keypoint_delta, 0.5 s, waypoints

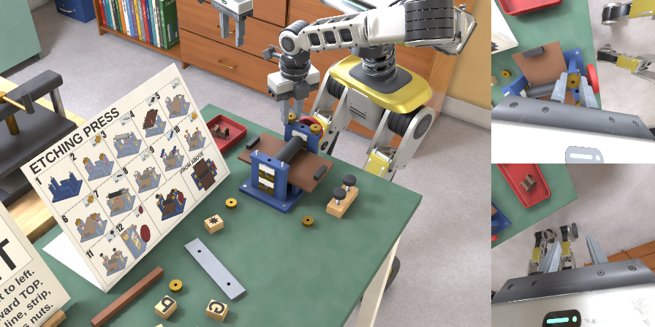R -33 719 1268, 0 100 0, -66 0 75, 48. L 109 789 1021, 0 100 0, 89 0 45, 23. Base. Camera 1761, 0 68 73, 100 0 0

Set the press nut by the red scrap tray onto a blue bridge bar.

R500500500 L500502500478500469522500531 B500500500
